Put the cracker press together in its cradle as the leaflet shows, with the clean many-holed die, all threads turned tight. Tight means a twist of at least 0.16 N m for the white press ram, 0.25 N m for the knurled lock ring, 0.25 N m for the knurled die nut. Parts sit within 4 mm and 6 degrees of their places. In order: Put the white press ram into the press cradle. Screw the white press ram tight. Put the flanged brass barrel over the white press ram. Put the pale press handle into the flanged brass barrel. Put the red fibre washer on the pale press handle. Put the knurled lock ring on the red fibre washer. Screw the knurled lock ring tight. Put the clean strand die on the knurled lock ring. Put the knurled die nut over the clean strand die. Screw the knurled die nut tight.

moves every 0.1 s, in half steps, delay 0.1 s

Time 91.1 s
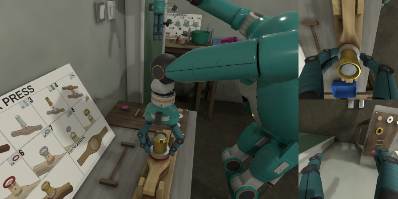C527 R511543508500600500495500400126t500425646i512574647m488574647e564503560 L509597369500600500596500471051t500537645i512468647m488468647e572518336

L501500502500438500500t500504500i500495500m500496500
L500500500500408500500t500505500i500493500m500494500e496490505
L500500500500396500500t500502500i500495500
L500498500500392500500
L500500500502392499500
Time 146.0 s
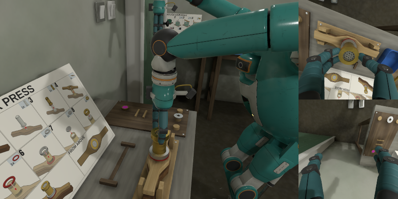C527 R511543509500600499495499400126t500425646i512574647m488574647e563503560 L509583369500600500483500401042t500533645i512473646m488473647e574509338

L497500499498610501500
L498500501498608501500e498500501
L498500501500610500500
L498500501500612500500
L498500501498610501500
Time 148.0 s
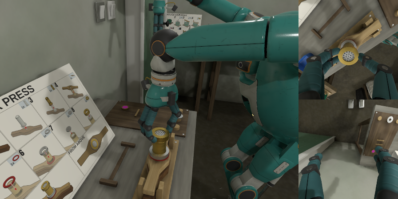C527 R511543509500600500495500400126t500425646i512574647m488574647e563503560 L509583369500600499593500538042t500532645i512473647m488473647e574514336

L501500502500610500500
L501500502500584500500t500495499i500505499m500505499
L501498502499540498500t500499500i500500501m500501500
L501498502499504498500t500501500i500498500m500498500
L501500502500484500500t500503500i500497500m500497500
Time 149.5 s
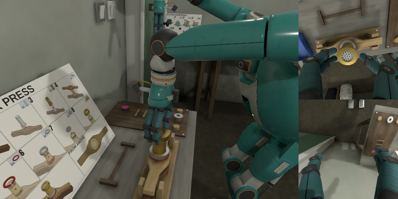C527 R511543509500600500495500400126t500425646i512574647m488574647e564502559 L509583370501600500529500596056t500537645i512464647m488464646e574513337

L500500500500396500500
L498498501501398502500
L500498500501398502500
L500502500502396499500e500490504
L500500500502396499500
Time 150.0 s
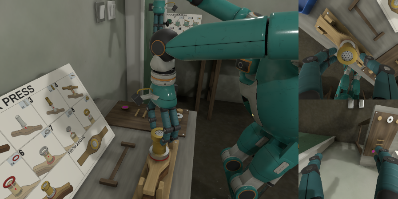C527 R511543509500600499495499400126t500425646i512574647m488574647e564503559 L509583370501600500437500577056t500537645i512464647m488464646e574511337

L499498498500398500500
L500500500500398500500
L500502500500396500500
L500500500502398499500
L500500500502396499500e501494502
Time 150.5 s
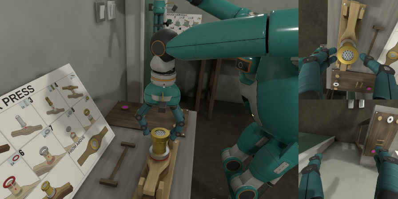C527 R511543509500600500495500400126t500425646i512574647m488574647e564503559 L509583369500600500400500491056t500537645i512464647m488464646e574511337

L500500500500396500500
L500500500500396500500
L502500499500398500500e501494502
L502500499500396500500
L500500500500396500500t500495500i500506499m500505500
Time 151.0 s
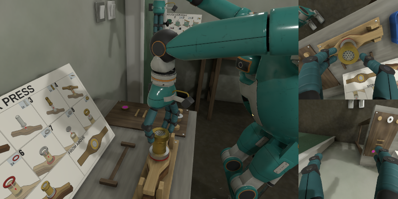C527 R511543509500600500495500400126t500425646i512574647m488574647e564503559 L509583369500600500451500413056t500537645i512464647m488464646e574509338

L500500500500396500500e500490504
L500500500501420502500i500505500
L500500500501462502500t500496500i500505500m500504500
Lt500501500i500504500m500504500
Lt500501500i500505500m500504500
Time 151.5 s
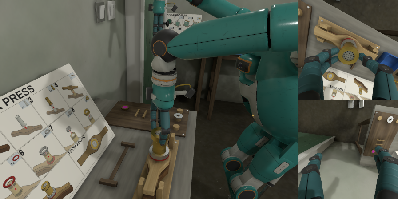C527 R511543509500600499495499400126t500425646i512574647m488574647e563503559 L509583369499600500515500401046t500533645i512471647m488469646e575508338

Li500499500m500504500
L500500500499524498500i500499500m500504500
L500500500499568498500m500501500
L500502500500600500500t500495499i500506499m500503499
L500502500500610500500t500488498i500511498m500508498
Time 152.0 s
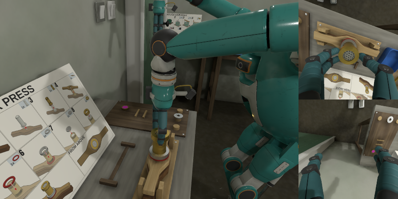C527 R511543509500600499495499400126t500425646i512574647m488574647e564503560 L509583369500600500482500402046t500535645i512470647m488472646e574509338

L500500500500610500500t500482496i500515497m500513497e500500500
L499500498498610501500
L497500499498608501500t500482495i500515496m500514496
L500500500500610500500
L498500501500600500500
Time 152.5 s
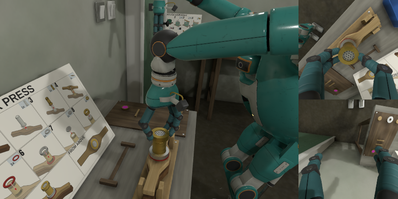C527 R511543509500600500495500400126t500425646i512574647m488574647e564503559 L509584369500600501406501465041t500531645i512472647m488474646e574510337

L498500501498582501500m500514497
L498500501498562501500
L498500501500544500500e499496503
L498500501500534500500
L498500501501532502500
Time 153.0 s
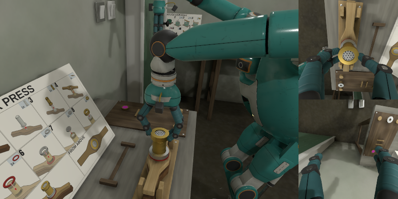C527 R511543508500600500495500400126t500425646i512574647m488574647e563503559 L509584369501600500404501527041t500531645i512472647m488473646e574511337

L498500501501532502500
L498500501500532500500
L497500502500532500500
L497500502501532502500
L498500501501532502500
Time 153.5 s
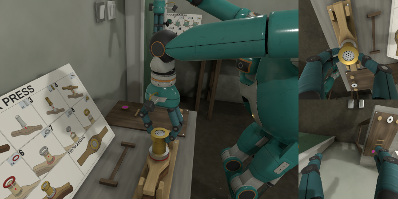C527 R511543509500600500495499400126t500425646i512574647m488574647e563503559 L509584369501600500417501555041t500531645i512472647m488473646e574511337

L498500501500532500500
L498500501500532500500
L497500502501532502500
L499500503501532502500
L499500503501532502500
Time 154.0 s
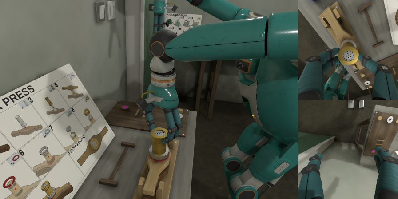C527 R511543509500600500495500400126t500425646i512574647m488574647e563503559 L509584369501600500437500577041t500531645i512472647m488473646e574512337

L498500504500532500500
L497500502500534500500e499494503
L497500502501530502500
L498500504501520502500
L499500503500514500500
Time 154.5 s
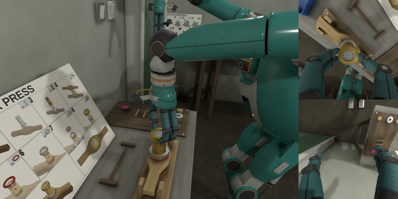C527 R511543509500600500495500400126t500425646i512574647m488574647e564502559 L509584369501600500460500592041t500531645i512472647m488473646e574512337

R500498500 L498500501500496500500
hold
hold
hold
L498500501
Lt500490498i500510498m500509498
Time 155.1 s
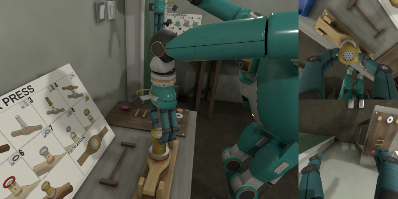C527 R511543509500600500495500400126t500425646i512574647m488574647e564502560 L509584369501600500459501591042t500532645i512472647m488473646e574512337

L498498501t500498500i500502500m500502500
L498496501t500501500i500499500m500499500
L498496501t500502500i500498500m500497500
L498490501t500503500i500497500m500497500
L500480500t500506500i500493500m500492500
L501468502t500512500i500487499m500484499
L501454506501500502500t500509500m500486499
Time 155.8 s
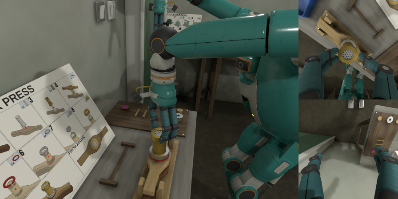C527 R511543509500600500495500400126t500425646i512574647m488574647e564502560 L509580369501600500459500591053t500537645i512466647m488466647e574511337

L503446517m500492500
L506448538i500497500m500498500
L508454562
L510464582m500501500e478476526
L511470593
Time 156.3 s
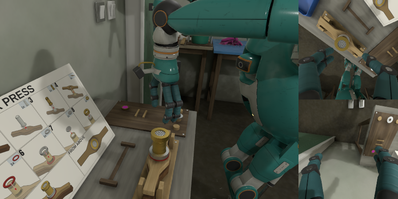C527 R511543509500600500495500400126t500425646i512574647m488574647e564502559 L510567379500600500459500591071t500544645i512456646m488456646e572506340

L512472590
L511478576
L509482564
L506486547
L504492532
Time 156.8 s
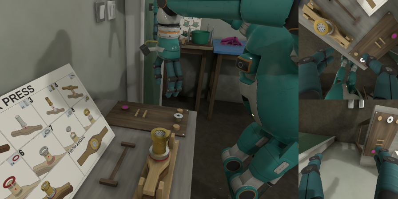C527 R511543509500600500495500400126t500425646i512574647m488574647e564502559 L513561400500600500459500591071t500544645i512456647m488456646e566502348

L502496520
L499498507501500502500
hold
hold
hold
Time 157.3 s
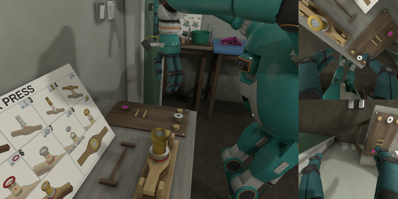C527 R511543509500600500495500400126t500425646i512574647m488574647e564502559 L514560404499600500459500591071t500544645i512456647m488456646e565502349

hold
hold
hold
hold
hold
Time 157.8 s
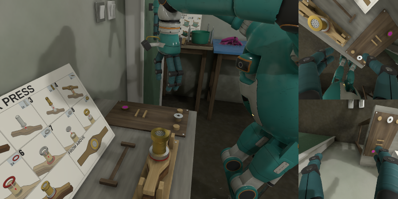C527 R511543509500600500495500400126t500425646i512574647m488574647e564502560 L514560404499600500459500591071t500544645i512456647m488456646e565502349

hold
hold
hold
hold
hold
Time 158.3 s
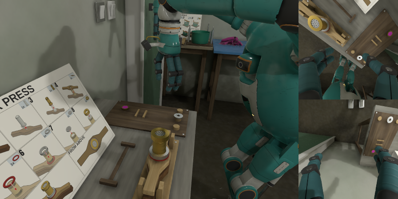C527 R511543509500600500495499400126t500425646i512574647m488574647e564502560 L514560404499600500459500591071t500544645i512456647m488456646e565502349

done
